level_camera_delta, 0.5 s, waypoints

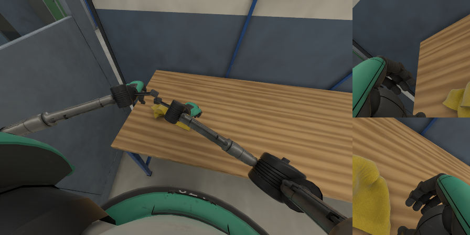R 57 480 368, 8 99 11, 58 -14 80, 34, tips 15 23 124, 21 71 125, 4 72 125, -12 72 122, -28 74 109. L -169 411 449, 1 95 32, 6 32 -95, 44, tips 15 -17 124, 21 -76 125, 4 -77 125, -12 -77 122, -28 -79 109. Base. Head 12 50. Camera 585, -1 79 61, 100 1 0

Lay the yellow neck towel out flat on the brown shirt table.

R499544501500500500501t500500500i500500500m500500500r500500500l500501500 L534544491538557493500t500500500i500500500m500500500r500500500l500499500 B500500500
